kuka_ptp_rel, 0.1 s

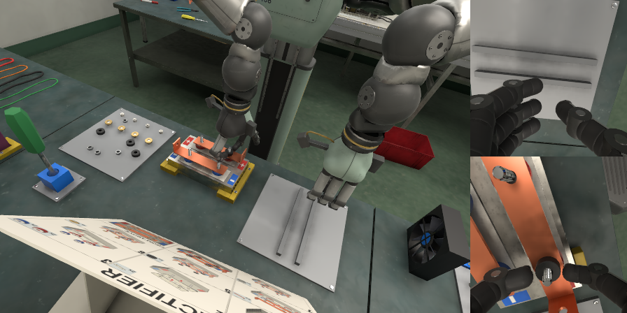R joints 100 3 -112 93 -68 9 14, 481 39 61, 0 0 -100, -97 25 0, 25, tips 0 -23 129, 23 90 138, 0 20 131, -23 90 138. L joints 111 47 -118 104 -74 11 147, 525 282 119, 0 -1 -100, -100 -5 0, 13, tips 0 16 145, 23 -15 146, 0 -15 147, -23 -15 147. Torso joints 727. Base. Camera 903 200 517, -66 -23 -72, -44 89 12

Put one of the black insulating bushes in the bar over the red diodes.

R: PTP_REL {A1 0.73, A2 0.23, A3 0.62, A4 0.41, A5 -0.60, A6 0.60, A7 0.17}
R: GRIP(25.3)
R: SET_index({index_x 0.0, index_y 3.2, index_z -1.8})
R: SET_ring({ring_x 0.0, ring_y 2.7, ring_z -1.9})
L: GRIP(14.4)
